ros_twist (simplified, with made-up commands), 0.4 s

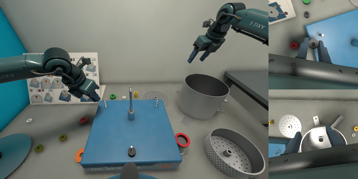R 638 -339 261, 33 8 -94, 25 -97 1, 65. L 472 158 165, 32 -19 -93, -50 -87 0, 25. Base. Head -2 38. Camera 115 -3 483, 79 -3 -62, -3 -100 0

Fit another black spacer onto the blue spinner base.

right_twist: {linear: {x: 0.000, y: 0.000, z: 0.000}, angular: {x: 0.00, y: 0.00, z: 0.00}}
right_gripper: {position: 0.065}
left_twist: {linear: {x: -0.015, y: -0.044, z: -0.006}, angular: {x: 0.00, y: 0.00, z: 0.00}}
left_gripper: {position: 0.017}
cmd_vel: {linear: {x: 0.000, y: 0.000}, angular: {z: 0.000}}
head: {pan: 0.00, tilt: 0.00}
